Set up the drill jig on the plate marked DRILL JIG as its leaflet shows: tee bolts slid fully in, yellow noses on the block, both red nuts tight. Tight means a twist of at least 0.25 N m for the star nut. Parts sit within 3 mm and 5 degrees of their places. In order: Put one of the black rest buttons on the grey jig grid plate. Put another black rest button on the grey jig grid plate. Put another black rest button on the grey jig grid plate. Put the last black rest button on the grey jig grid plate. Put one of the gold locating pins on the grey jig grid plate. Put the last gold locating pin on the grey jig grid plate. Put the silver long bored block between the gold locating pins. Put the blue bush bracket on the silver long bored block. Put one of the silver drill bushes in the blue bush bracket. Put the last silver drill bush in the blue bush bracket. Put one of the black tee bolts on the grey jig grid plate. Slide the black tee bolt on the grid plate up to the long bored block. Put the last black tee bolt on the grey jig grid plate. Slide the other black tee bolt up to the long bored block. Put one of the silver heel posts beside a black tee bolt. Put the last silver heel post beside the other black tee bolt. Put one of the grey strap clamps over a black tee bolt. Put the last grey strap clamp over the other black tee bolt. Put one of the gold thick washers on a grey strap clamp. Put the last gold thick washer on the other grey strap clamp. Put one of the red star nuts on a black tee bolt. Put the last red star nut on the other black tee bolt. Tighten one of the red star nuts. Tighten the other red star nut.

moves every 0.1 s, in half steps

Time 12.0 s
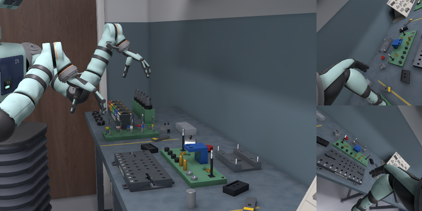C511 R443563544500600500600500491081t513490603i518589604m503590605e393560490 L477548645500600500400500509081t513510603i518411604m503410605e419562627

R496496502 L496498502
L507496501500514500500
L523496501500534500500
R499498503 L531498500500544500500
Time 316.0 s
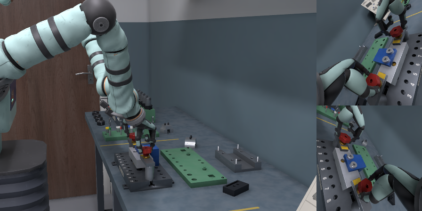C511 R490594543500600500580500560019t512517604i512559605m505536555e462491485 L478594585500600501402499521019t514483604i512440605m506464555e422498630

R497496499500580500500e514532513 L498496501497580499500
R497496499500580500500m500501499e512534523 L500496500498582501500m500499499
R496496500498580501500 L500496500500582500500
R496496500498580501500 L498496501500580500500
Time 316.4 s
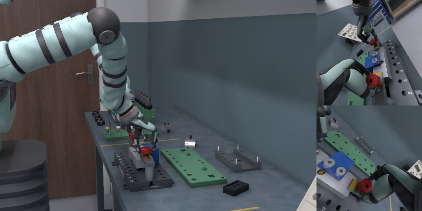C511 R490595543499600500600501503019t512517605i512559605m505537553e463496490 L478594585500600500432500574019t513483604i512440605m506463553e423494627

R496496505499582498500 L498496501498580501500e520522483
R496496505499580498500 L498496501498582501500e520546503
R497496504500580500500 L498496501500582500500e516554510
R497496504500582500500 L500496500502580499500e522564504
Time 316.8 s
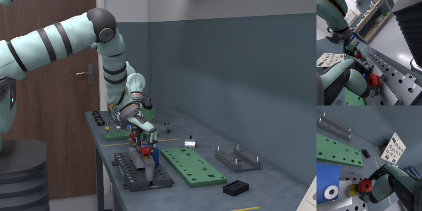C511 R490595543500600500583500444019t513517605i512559605m505537553e459497505 L478594585500600499489501599019t513483604i512440605m506463553e426502626

R496496502500576500500 L500498500503574501500
R496496502500546500500e487512536 L500496500501546502500
R498496501500516500500
hold
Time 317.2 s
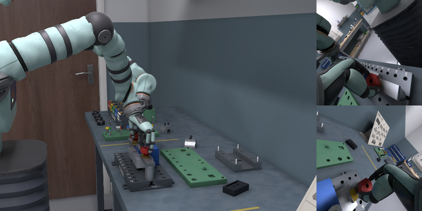C511 R489595543500600500558500418019t513517605i512559605m505537553e456498513 L478594585499600500524500597019t513483604i512440605m506463553e430508624

R496496502
hold
Lt498487498m500499499
L496496497
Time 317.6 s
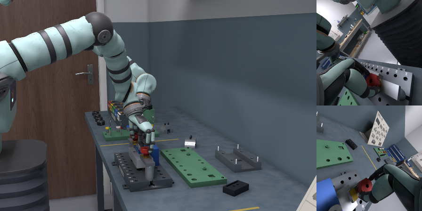C511 R489595543500600499558500418019t513517605i512560605m505537553e456499513 L478594585500600500524500597019t513483604i512440605m506462553e430508624

hold
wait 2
R498496501t501508499i501492499 Lt500491498i502509498
Rt500502500i500498500 Lt500498500i500502500
R498498501t500499500i500501500 Lt500501500i500499500
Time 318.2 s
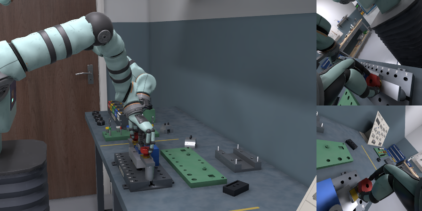C511 R489594543500600499558500418020t512517605i512561605m505537553e456499513 L478594585500600500524500597021t512484605i512439606m506462552e430508624

R498498501501496502500t500498500i500501500 L497494499500498500500t500501500i500499500
R498498501501478502500t500498500i500501500 L497496499500480500500t500502500i500498500
R499498498500456500500t500497500i500501500 L497496499500456500500t500502500i500498500
R498496496502430499500t501494500i501506500m500499502 L496496497501430497500t500506500i500493500m500501502
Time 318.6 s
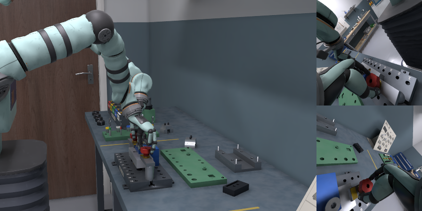C511 R490595543499600499576500435024t512514605i512563605m505537553e457497511 L478594585500600500500500600024t512486605i512437606m506462552e428506626

R497496499502410499500i501507500m500500505 L498496496501410497500m500502506
R496496497500402500500i501505500m500500506 L496496497500402500500t501504500m500502506
R496498497501400502500t500498500m500500505e537518397 L498496496500400500500t501501500m500501506
R498498496503400501500m500500505 L501496497500398500500m500500505
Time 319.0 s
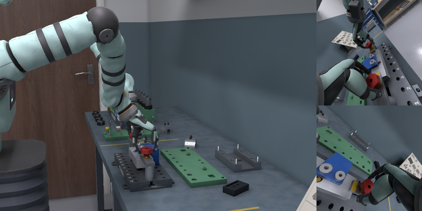C511 R489594544499600499600501504031t513510605i513569606m505537559e462496494 L478594585499600500432500573030t513491605i512431606m506464559e422497629

R502498495503400501500 L501496497500398500500
R500500496503400501500 L499498498502400499500
R498498496502400499500e502508434 L497498499501400497500e516494465
R496498497502400499500 L497496499501400497500e518522486
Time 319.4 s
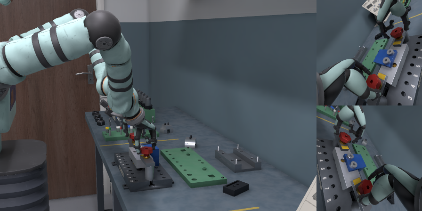C511 R489595543501600499569501573031t513509605i513569606m505537562e465499475 L478594585500600499400501504030t513491605i512431606m506464562e424491622

R498498501503400501500 L495498503503400501500e523540492
R501496502503400501500 L495500503501400502500
R500496500501400502500e496490558 L496500502501400502500
R500494500501398502500e508520541 L499498498503400501500
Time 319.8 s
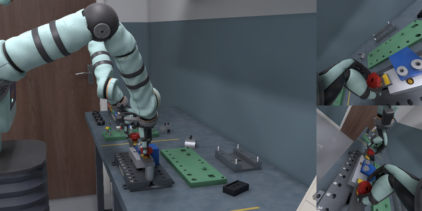C511 R489594544501600500498500600031t513509605i513569606m505537562e463495481 L478594586500600499426499433030t513491605i512431606m506464562e429496614

R498496496500398500500e518548518 L499496494503402501500e526510419
R500498496500400500500e522566509 L498496492502414499500
R501498497498408501500e523574510 L498496496502432499500
R501498497498444501500 L497498499500460500500
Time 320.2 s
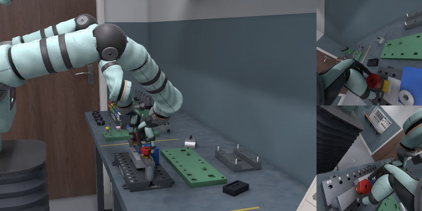C511 R490595543500600501433500575031t513509605i513569606m505537562e467506483 L478594585500600500475500403030t513491605i512431606m506464562e433497599

R498500501498482501500
hold
L497496499
hold
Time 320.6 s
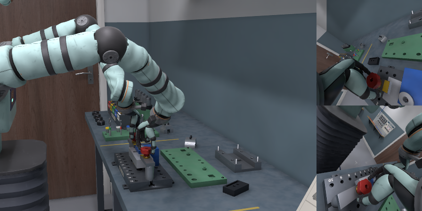C511 R489595543500600500431500572031t513509605i513569606m505537562e468508484 L478594585500600500477500403030t513491605i512431606m506464562e434498598

hold
hold
L499500503
hold
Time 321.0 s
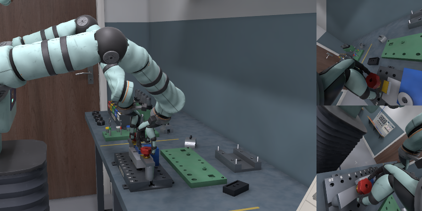C511 R490595543500600500431500573031t513509605i513569606m505537562e468508484 L478594585500600500477500403030t513491605i512431606m506464562e434498598

hold
R497496499
hold
Rt500504500i500495500 Lt500495500i500505500
hold
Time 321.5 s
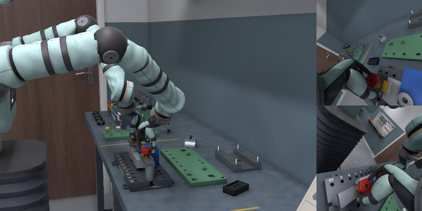C511 R490595543500600500431500573029t513511605i513567606m505537562e468508484 L478594585500600500477500403027t513489605i512433606m506464562e434498598

R496496500t500505500i500495500 Lt500495500i500505500
Rt500504500i500495500 Lt500496500i500506500
Rt500504500i500495500 Lt500496500i500506500
Rt500504500i500494500 Lt500496500i501506500
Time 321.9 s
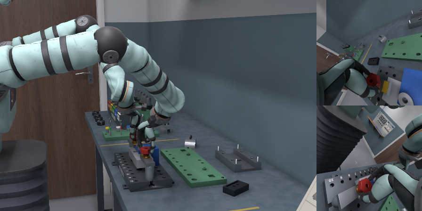C511 R489594543500600500431500573022t513515605i513561606m505537562e468508484 L478594585500600500477500403021t513484605i512439606m506464562e434498598

R497498499500510500500t500505500i500494500 Lt500499500i501503500
R497498499500526500500t500503499i500497499 L497496499500504500500t500494499i501507499m499500499
R496496500500546500500t500508498i501493498m500500499 L497496499500524500500t500489498i501511497m500500498
R496496500499566498500t502513497i502489497m500500497 L498498501500554500500t501487497i502514496m500500497
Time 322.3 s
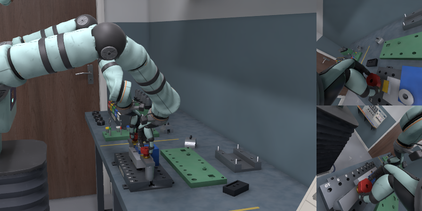C511 R489595543500600500453500588020t512516604i513559605m506537562e467506480 L478594585500600500464500407019t513484605i513440606m505464561e433497599

R496496502499576498500i501489497 L496498502500574500500m500500497
R496496502500580500500t503513498i501488497m500500497 L496496500500580500500t501486497i502514497m500500497
R496496502500582500500m500500497 L496496502499582498500t500486497m500500497
R498496501500582500500 L496496502499582498500
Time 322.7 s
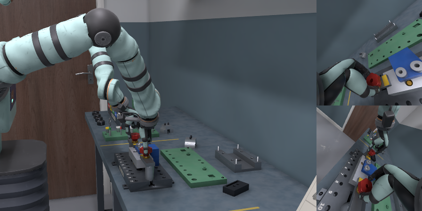C511 R489595543500600500513500599019t512516604i513559605m506537558e465498476 L478594585500600500417500445019t514483604i513440606m505464557e430496613

R497496499500582500500m500500497 L496498502500582500500m500500497
R496496500499582498500 L496498502498582501500
R496496502499580498500 L496496502497582499500e470510563
R496496502499580498500m500500498e493490542 L496496502497580499500m500499498
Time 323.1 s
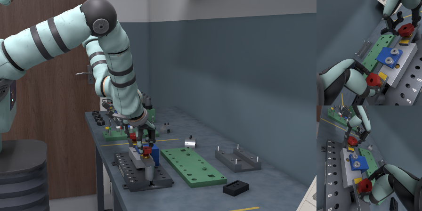C511 R490595543500600500568500573019t512516604i513559605m506537555e462492482 L478594585500600500400500504019t514483604i513440606m505464554e424498628

R496496502499582498500e501506529 L498496501500580500500
R497496499500582500500e509524518 L498496501500582500500
R497496499500582500500e514532513 L500496500498582501500
R496496500499580498500e507526535 L500498500498580501500
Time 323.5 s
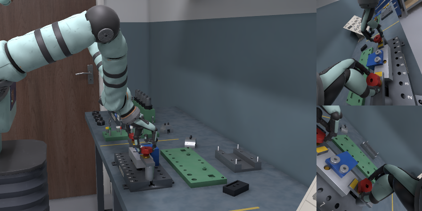C511 R490595543500600500598500519019t512516604i513559605m506537554e463496486 L478594585500600501421500562019t514483604i513440606m505463553e422496630

R494498501497580499500 L498496501497580499500
R495498503498582501500 L498496501498582501500e524510467
R496496505500582500500 L498496501500582500500e522530486
R497496504500582500500t504513497m500501499 L497496499500582500500e520548503
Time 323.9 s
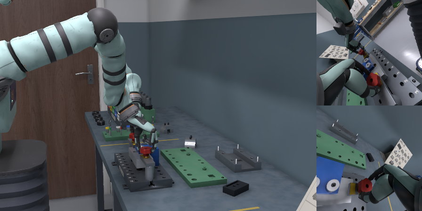C511 R490595543500600500591500458019t512517604i513559605m506537554e461496500 L478594585500600500473500596019t514483604i513440606m505463553e425497624

R496496502500580500500 L497496499500580500500e518558509
R496496502498582501500 L498498501500580500500e524564499
R496496502500564500500e482512548 L500496500501560502500
R496496502500530500500 L499496498501528502500
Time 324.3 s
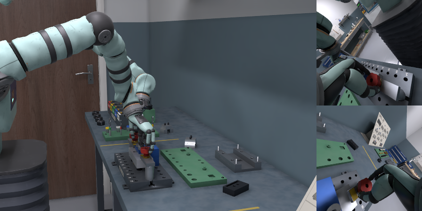C511 R489595543500600500558500419019t514517604i513559605m506538553e457498512 L478594585499600500523500597019t514483604i513440606m505463553e429507624

R496496502
hold
Rt501512498
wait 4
R498496501t501506499i501494499 Lt500493499i500507499
R499498503t500500499i500499500 Lt500499500i500501500
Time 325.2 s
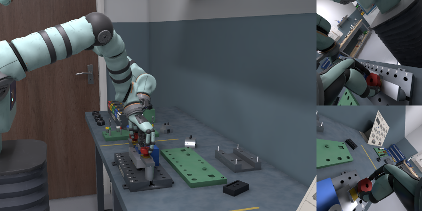C511 R489595543499600499557500418019t514517605i513560605m506538553e456499513 L478594585499600500524500597019t513483604i513440606m505463553e430508623

Rt500499500i500501500 Lt500501500i500499500
R498498501502496499500t500498500i500501500 L497496499501496497500t500502500i500499500
R499498498502476499500t500498500i500501500 L497496499502476499500t500502500i500498500
R499496498500452500500t500497500i500502500 L497496499500452500500t500503500i500498500
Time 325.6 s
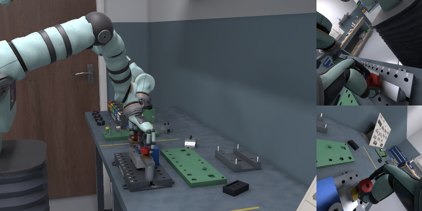C511 R490595543500600500564500423023t514515604i513563605m506538553e457498512 L478594585500600500516500599022t513485605i513438606m505463553e429507625

R497496499500422500500t500494500i500507500m500499503 L499496498500424500500t500506500i501492500m500501503
R496496497500400500500m500498506 L496496497500400500500i500493500m500500505
R496498497501392502500t499497500m500498506e533500404 L496494497499390498500t500503500i500495499m500500506
R496498497503390501500i500501500m500500505e541524380 L498494496499390498500i500499499m500500505
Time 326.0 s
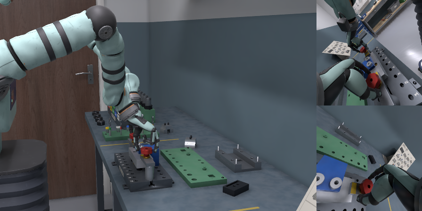C511 R489595544499600499598500482030t513510604i513569605m506536558e461495498 L478594585500600500449500586031t513490605i513431606m505463558e423498630

R498498496503388501500m500501504 L500496496500390500500m500500504
R502498495503388501500 L501498497502388499500m500500503
R500498496503388501500e505510419 L500498500502388499500e516488460
R498498496503390501500 L498496501502390499500e519520484
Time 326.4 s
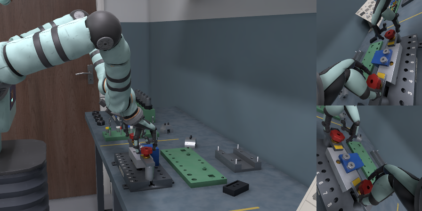C511 R489595543500600499578501563031t513510604i512569605m506537562e465499476 L478594585500600499402500518031t513491605i513431605m505463562e424492623

R498498501503390501500 L496498502502390499500e526530477
R499496503503388501500 L495500503501388502500e534532457
R500494500502388499500e496492554 L496498500501390502500
R500494500502390499500e511530530 L496498497503392501500
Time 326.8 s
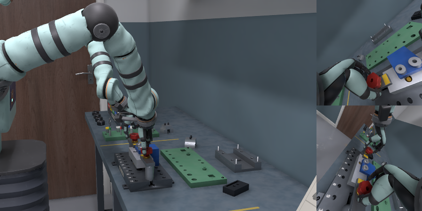C511 R489595544502600500504500600031t513510604i512569605m506537562e463495482 L478594586499600499422499438031t513491605i513431605m505463562e430497615

R498498496499390503500e522562509 L499496494504394500500
R501500493498396501500e523572510 L499496494503404501500
R503498492498438501500 L499496494500442500500
L497498499500480500500
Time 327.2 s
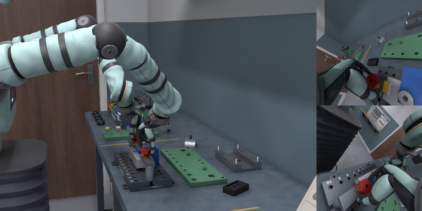C511 R490595543500600501439500579031t513510604i512569605m506537562e467506484 L478594585500600500476499403031t513491605i513431605m505463562e434498599

hold
hold
R498498501500500500500
hold
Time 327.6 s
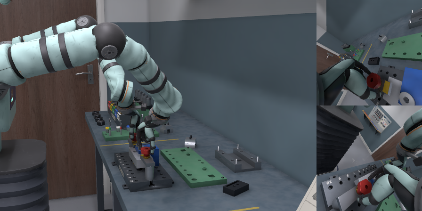C511 R489595543500600500438500579031t513510604i512569605m506537562e467506484 L477594585500600500477500403031t513491605i513431605m505463562e434498599

hold
L500498500
hold
hold
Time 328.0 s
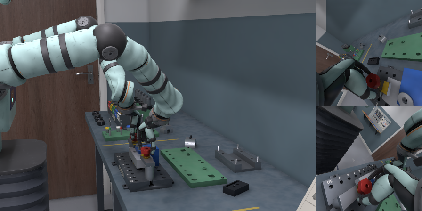C511 R490595543500600500438500579031t513510604i512569605m506537562e467506484 L478594585499600500477500403031t513491605i513431605m505463562e434498599

R496496500t500503500i500497500e501506493 Lt500497500i500503500
Rt500505500i500495500e503510492 Lt500495500i500505500
R497496499t500505500i500495500 Lt499495500
Rt500504500i500495500e503510494 Lt499496500i499505500
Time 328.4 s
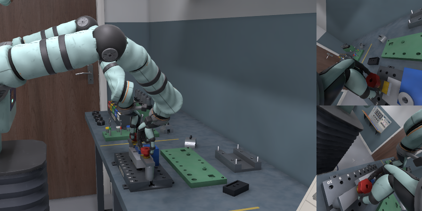C511 R489595543500600500438500579025t513513604i512565605m506537562e467507483 L478594585499600500477500403025t513487605i513435605m505463562e434499599

Rt500504500i500495500 Lt500496500i500505500
R497498499500502500500t500504500i500495500 L497498499500502500500t500496500
R496498500500518500500t500504500i500495500 L497498499500514500500t500496500i500504500
R496498502500538500500t500502500i500497500 L496498502499530498500t500498500i500502500
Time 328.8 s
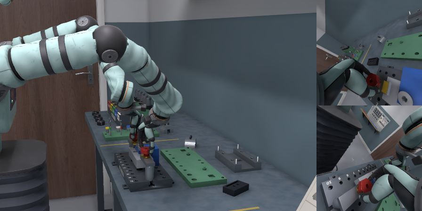C511 R489595543500600500443500582021t513516605i512561606m506537562e468507481 L478594585499600500473500404021t513484605i513438605m505463562e434498599

R496496502500562500500t501507499i501493498m500500499 L496498502499556498500t500494499i501507499m500500499
R497496499499580498500t502512498i502489497m500500497 L498498501500576500500t500489498i502511498m500500497
R496496500500586500500i501489497 L496498502500586500500t500488497i502512497
R496496502500586500500t502514497i501488497m500500497 L496498502499588498500t500487497i502513497m500500497e479502572
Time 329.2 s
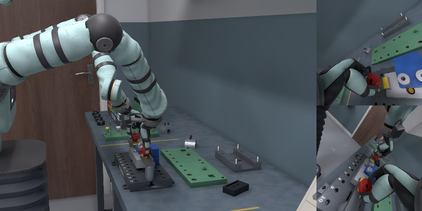C511 R489595543500600500495500600019t512516604i513559605m506537559e465500476 L478594585499600500428500431019t514483605i513439605m505463560e431497611

R496496502500588500500m500500497 L496498502499588498500i501513497m500500497
R498496501500588500500 L496496502500588500500
R498496501499588498500t503513498m500500497 L498498501498588501500m500500497
R498496501499588498500e491484543 L498498501497586499500e471510558
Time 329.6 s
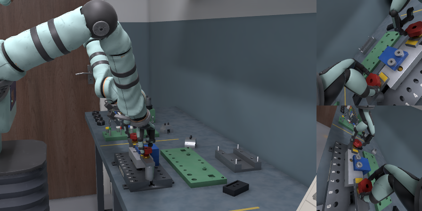C511 R490595543500600500558500581019t511517604i513559605m506537556e462492482 L478595585499600501400499491019t514483604i512440605m505463557e425499627

R496496500499588498500e500502530 L497496504497588499500
R497496499499586498500m500500498e508522520 L498496501500588500500m500500498
R497498499498586501500e513534520 L499496498500588500500
R497498499498588501500 L499498498498588501500
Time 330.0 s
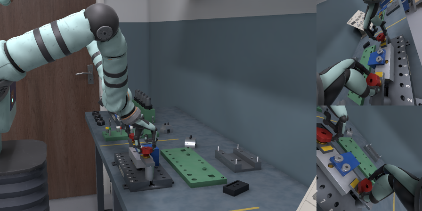C511 R490595543500600500596500527019t512517605i513559605m506537554e463496486 L478595585500600501416499555019t514483604i512440605m506463554e422496629

R496496500497588499500 L500496500497588499500t499488497m500499499
R495496503499588498500 L499496503497588499500e523512470
R496496502499588498500 L498496501500588500500e522536491
R496496502498586501500 L497496499501588502500e521554505
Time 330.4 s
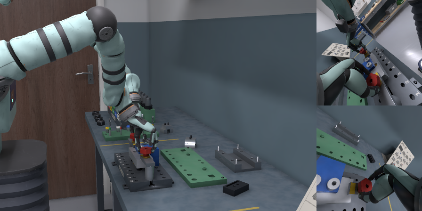C511 R490595543500600500592500461019t512517605i513559605m506537553e460496502 L478594585501600500469500595019t513483604i512440605m505462553e426498624

R496496502498586501500 L498498501501586502500e523568506
R496498502500582500500 L500498500500580500500
R496496502500552500500 L500496500500548500500e520538487
L499496498500516500500
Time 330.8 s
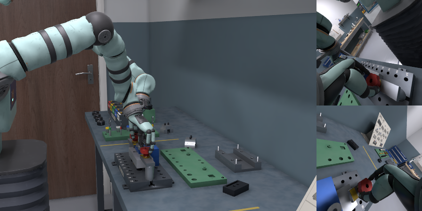C511 R489595543500600499558500419019t512517605i513560605m506537553e456499513 L478595585500600500523500597019t513483604i512440605m505462553e429508624

hold
hold
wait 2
L496496497
hold
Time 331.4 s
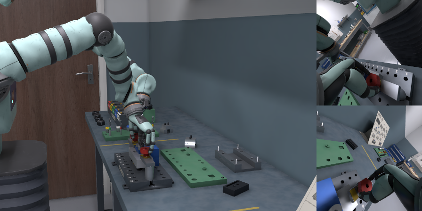C511 R489595543499600499558500418019t513517605i513560605m506537553e456499513 L478595585500600500524500597019t513483604i512440605m505462553e430508624

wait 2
R498498501t502506499i501494499 Lt499494499i501506499
Rt500499500i500499500 Lt501500500i500501500
Ri500501500 Lt500501500i500499500
R499498498502496499500t500498500i500501500 L497496499500498500500t500501500i500498500
R499498498502478499500t500498500i500501500 L497496499500480500500t500502500i500498500
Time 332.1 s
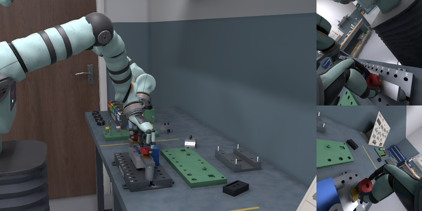C511 R490595543500600500561500421022t512516605i512562605m506537553e456499513 L478595585500600500521500598022t513485604i512437605m505462553e429508624

R499496498500456500500t500497500i500502500 L497496499500456500500t500503500i500498500
R497496499500430500500t500493500i500507500m500499503 L496496497500430500500t500506500i500495500m500501503
R496498497500410500500t500495500m500500505 L496496497502408499500i500495500m500500505
R496498497501400502500i500504500m500500505 L498496496500400500500t499503500m500500505
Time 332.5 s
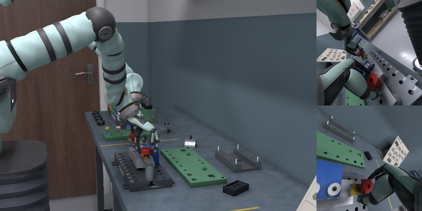C511 R490595544500600499594500467030t512510605i512568605m506537557e459496504 L478594585500600500464500593030t513490604i512433605m506463557e424501629

R496498497501398502500m500500505e538518395 L498496496500398500500i500498500m500500505
R498498496502400499500m500500504 L499496498500398500500m500501504
R502498495504400500500 L499498498500400500500m500501503
R500500496503398501500e510516411 L499498498502400499500m500500502
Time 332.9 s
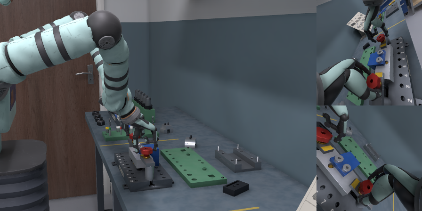C511 R490595543500600499591501542030t512510605i512569605m506537561e465499482 L478594585499600499409500541030t512490604i512431605m505464561e422493626

R498498496502398499500m500500501 L497498499502398499500e517494464
R498496496503398501500 L497498499502398499500e519522485
R498498501501398502500 L494500501503398501500e526532480
R501496502502400499500 L496498502503400501500e531532464
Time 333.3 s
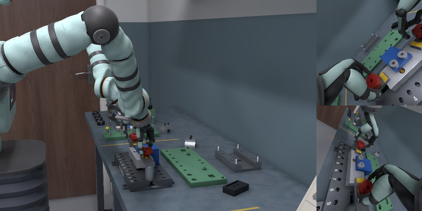C511 R489595544501600499534500594031t512509605i512569605m506537562e464496476 L478594585500600499407500464031t512490604i512431605m505463562e426495621

R500496500503398501500e497494551 L498498501502400499500
R500496500501398502500e507520539 L496500497500398500500
R498496496498400501500e518548518 L497498495503400501500
R498498496498398501500e523570510 L497496495503410501500
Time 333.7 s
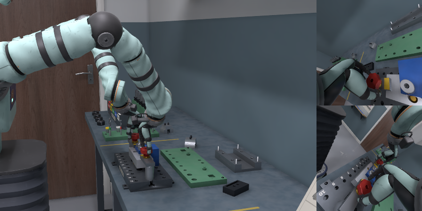C511 R489595544501600501458500591031t512509605i512569605m506537562e465500483 L478594585500600500457500410031t512490604i512431605m505463562e432497605

R500498496498406501500e522572516 L498496496500428500500
R501498497498444501500 L499498498500458500500e507508462
hold
R496496505500498500500
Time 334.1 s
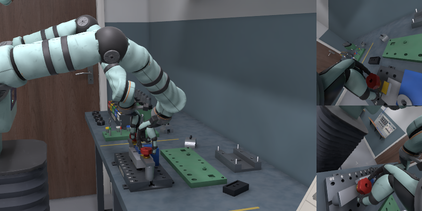C511 R490595543500600500429500571031t512509605i512569605m506537562e468508485 L478594585500600500482500402031t512490604i512431605m505463562e434498597

R494500501
hold
hold
hold
